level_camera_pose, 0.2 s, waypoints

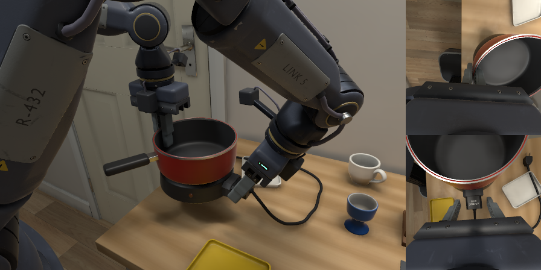R 57 330 430, -44 85 29, 54 0 84, 62. L -95 281 527, -1 100 0, 85 0 -53, 6. Camera 426, -3 46 89, 100 6 0
R514582357456585529554500584062 L476570382499600500585500447006

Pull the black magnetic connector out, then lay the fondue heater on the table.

R514582357456585529554499584022 L476570382501600499585498447000
